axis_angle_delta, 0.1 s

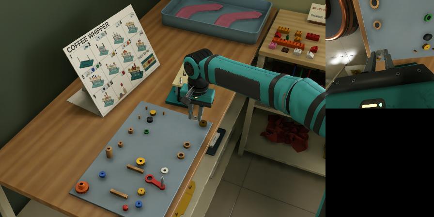R 432 -430 97, 0 0 -100, 97 -22 0, 22. Camera 458 527 980, 7 -74 -67, -100 -10 1

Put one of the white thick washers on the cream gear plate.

position: 2.0 -5.3 3.3; rotation: 0.14 0.86 0.50 0.1; gripper: 0.0
